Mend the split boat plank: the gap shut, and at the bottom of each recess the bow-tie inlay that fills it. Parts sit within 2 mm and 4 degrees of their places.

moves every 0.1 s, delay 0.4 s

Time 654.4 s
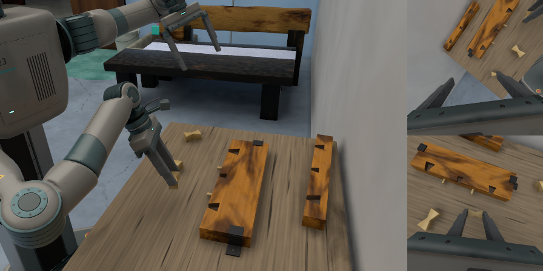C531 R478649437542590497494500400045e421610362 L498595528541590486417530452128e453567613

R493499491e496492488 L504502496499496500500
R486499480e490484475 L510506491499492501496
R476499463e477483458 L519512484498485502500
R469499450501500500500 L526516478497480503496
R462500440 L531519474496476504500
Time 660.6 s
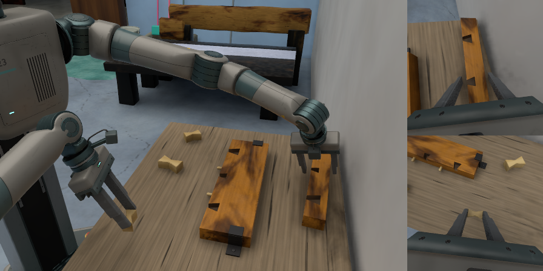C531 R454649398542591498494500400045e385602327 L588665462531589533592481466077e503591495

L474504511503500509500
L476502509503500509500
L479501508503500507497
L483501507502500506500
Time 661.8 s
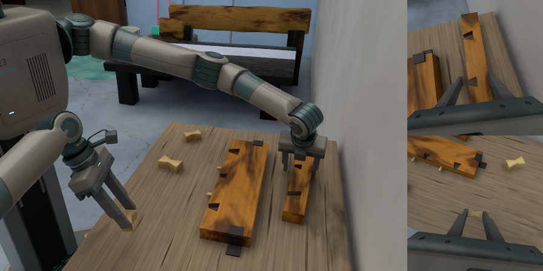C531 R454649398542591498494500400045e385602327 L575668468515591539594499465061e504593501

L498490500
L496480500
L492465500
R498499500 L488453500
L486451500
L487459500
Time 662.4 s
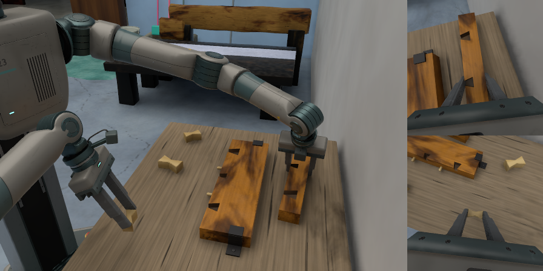C531 R454649398542591498494500400045e385603327 L575667468514591539594500465056e504593501

L491472500
hold
hold
hold
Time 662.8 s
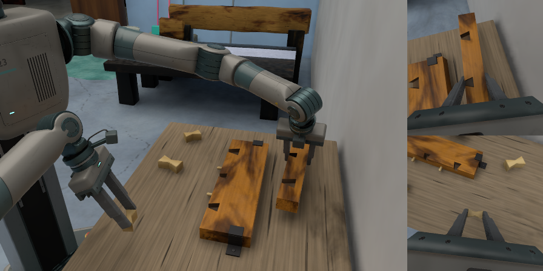C531 R454649398542591498494500400045e385602327 L571654468515591539594500465056e506587507

hold
L498496500501500499500
hold
L494497499501502499500
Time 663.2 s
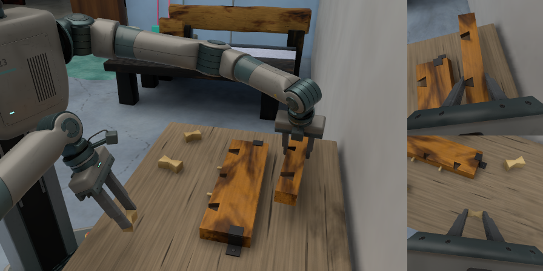C531 R454649398542591498494500400045e385603327 L571651468514591539594500465056e506586508

L486497498500506500500
L474497498500512500500
L463496498500518500500e502501534
L456496498500523500500
L453496497500525501500
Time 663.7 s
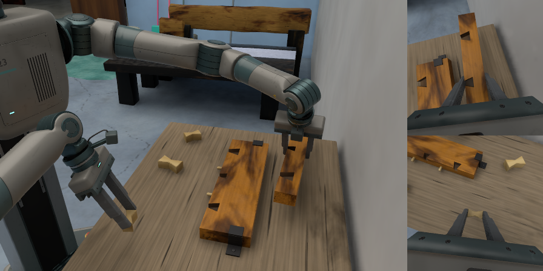C531 R454649398542591498494500400045e385603327 L570651467516591539593500463056e506586509

L453497497500526501500
L455497496501526501500
L458497496501527501500
L460497496501527501500
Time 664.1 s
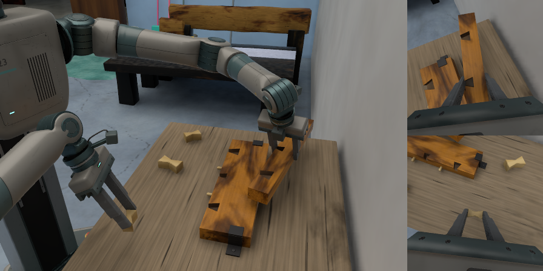C531 R454649398542591498494500400045e385603327 L560651467524590536585499447056e507586518

L463497496500527501500
L465498496500527501500
L467497496500527500500
L468497495500527500500
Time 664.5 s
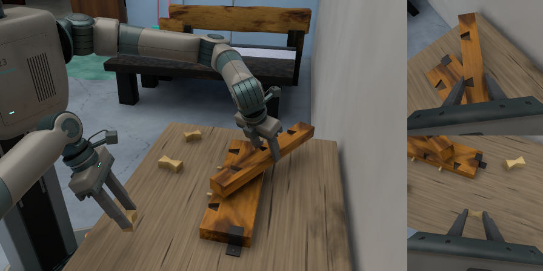C531 R454649398542591498494500400045e385603327 L547651466533590528566500425056e506587529

L469497495500526500500
L470497495500526500500
L471497496501526500500
L473497496501527500500
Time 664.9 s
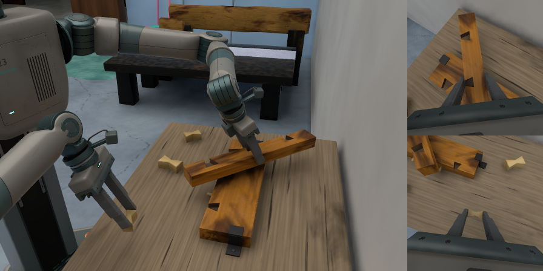C531 R454649398542591498494500400045e385603327 L536651464540590516537500407056e505587539

L474497496501527500500e496496518
L475497496500527501500e495496519
L475497496500526500500e496493519
L476497496500526500500
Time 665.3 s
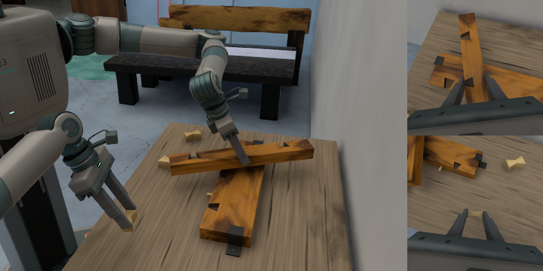C531 R454649398542591498494500400045e385603327 L528651463542590505513500401056e504587543

L477497496500526500500
L478496496500527500500
L479496496500526500500
L478497497500526500500
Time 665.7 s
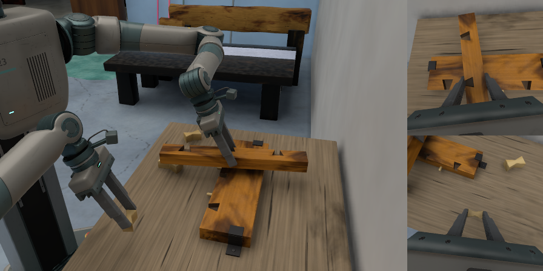C531 R454649398542591498494500400045e385603327 L520651462542591491479500402056e502585551

L479497497500526500500
L480497497500527500500
L481497497500527499500e493495516
L481497497500526499500e494494515
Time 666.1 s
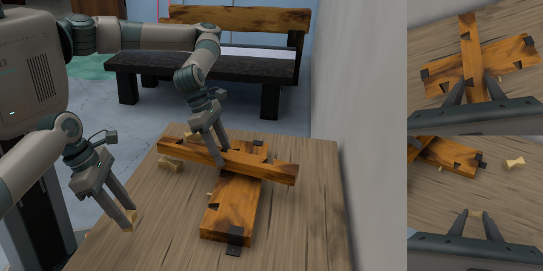C531 R454649398542591498494500400045e385603327 L514651460537591480452500412056e500584558

L481497497500526500500e494494515
L482496497500526500500e495493513
L483496498500526500500e495494512
L484496498500526499500e496493510
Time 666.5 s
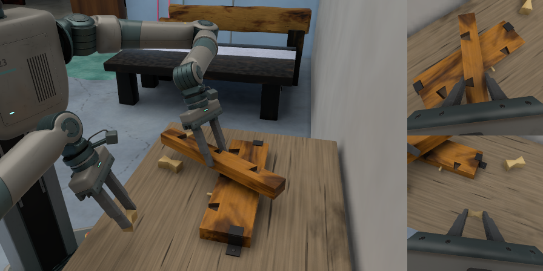C531 R454649398542591498494500400045e385603327 L509651459530591471431500428056e498583562

L483497499500526500500
L484497499500526500500
L484497499500526500500
L485498498499526499500
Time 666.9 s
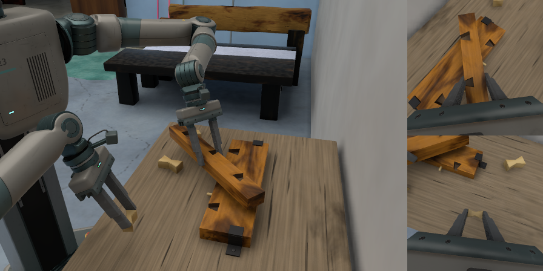C531 R454649398542591498494500400045e385603327 L503651458519591463411500454056e496581568

L486499499499525499500
L487500499499524500500
L487502499500523500500
L488504499500523500500
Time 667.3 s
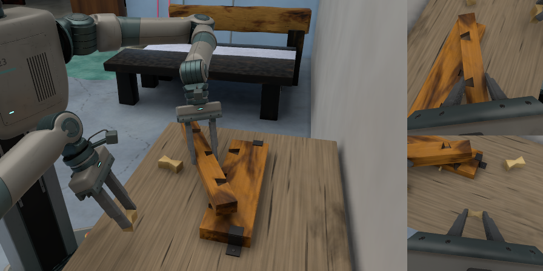C531 R454649398542591498494500400045e385603327 L499652458509591460402500478056e495580570

L490511499500520499500e503503493
L494521499500517499500e504505490
L499528499500512499500
L502531499500507500500
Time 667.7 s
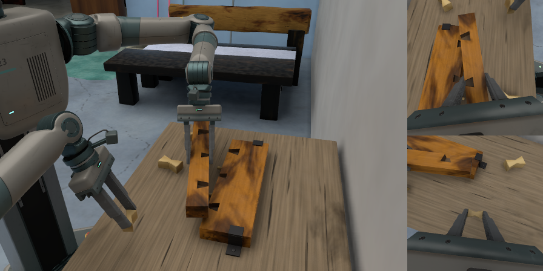C531 R454649398542591498494500400045e385603327 L495653458496591458400500509056e495580570

L504526499
L503519499500501500500
L502511499
hold
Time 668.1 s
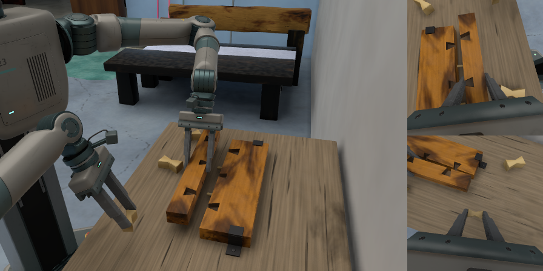C531 R454649398542591498494500400045e385603327 L494661457490591459403500525056e496582568

hold
hold
hold
hold
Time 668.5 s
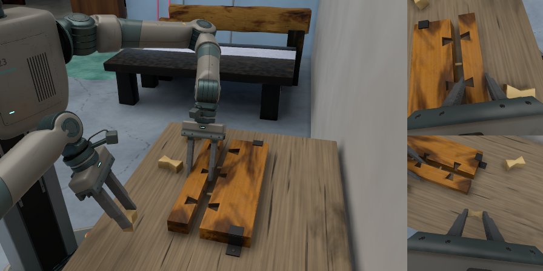C531 R454649398542591498494500400045e385603327 L495667457489591459403500526056e496584567

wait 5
L499497499
L499497499500501500500
hold
hold
hold
hold
L502498500
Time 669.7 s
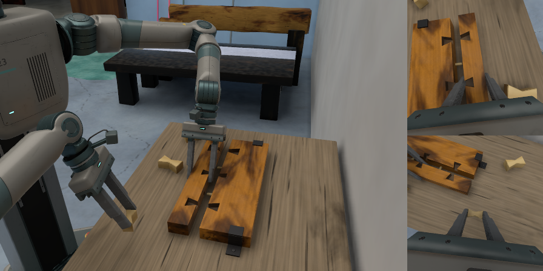C531 R454649398542591498494500400045e385603327 L495667457489591460404500526056e496585566

L505499500499500500500
L508499499
L509500498500500500510
L507499497500500500506
L503500499500500500500
hold
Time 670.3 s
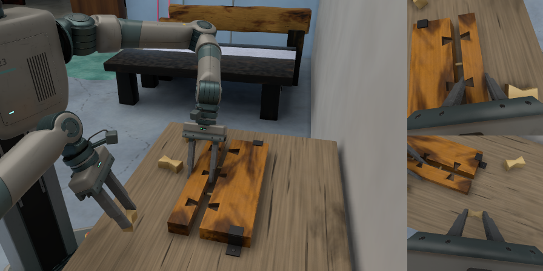C531 R454649398542591498494500400045e385603327 L496668457489591459404500527056e496585566

L500500500
L500496501501499497500
L500492501502499493500
L499490502505497487500
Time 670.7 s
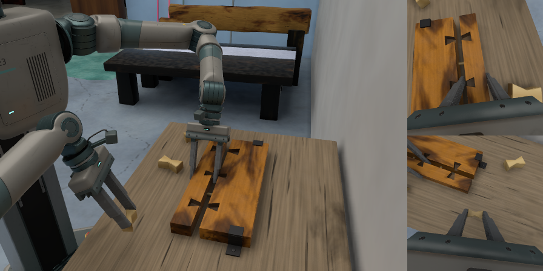C531 R454649398542591498494500400045e385603327 L498667456489591459404500527062e497585565

L499490503507497482500
L498492503508496478500
L498492503508495476500
L499492503508495476500
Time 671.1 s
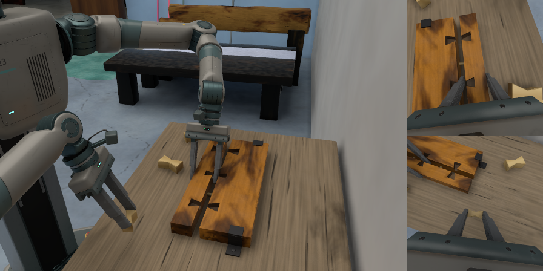C531 R454649398542591498494500400045e385603327 L498667456491591460403502526062e497585565

L500491502507495476500
L503492501506496480500e510504472
L505493500505497485500
L510495498503498491500
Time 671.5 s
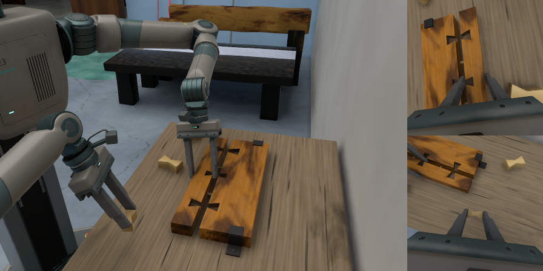C531 R454649398542591498494500400045e385603327 L498665457511594467405519523062e498584562

L513496497
L516498496
L516498496
L512499497500500499500
